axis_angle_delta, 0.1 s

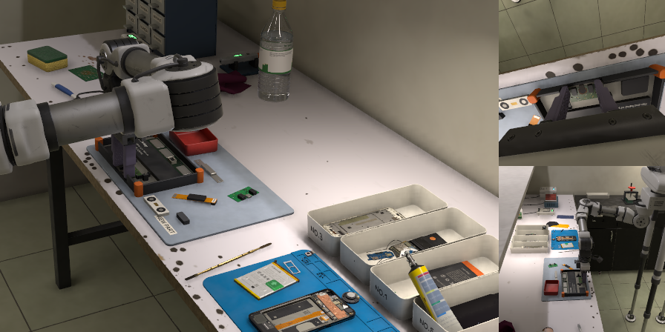R 600 314 827, -1 0 -100, -10 100 0, 45. Camera 205 -1070 1596, 38 80 -47, 91 -41 5

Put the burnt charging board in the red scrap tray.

position: 0.0 0.0 -0.1; gripper: 0.5
